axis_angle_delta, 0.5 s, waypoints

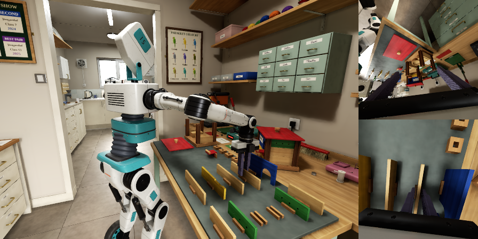R 211 -640 824, 0 0 -100, 85 -53 0, 22. L 479 137 1095, 17 -71 -68, 97 23 0, 128. Base. Camera -559 -839 1240, 77 60 -20, 62 -79 0

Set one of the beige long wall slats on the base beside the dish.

right position: 0.0 0.0 0.0; rotation: 0.41 0.69 -0.60 0.1; gripper: 0.1
left position: 0.0 0.0 0.0
base: 0.0 0.0 0.0
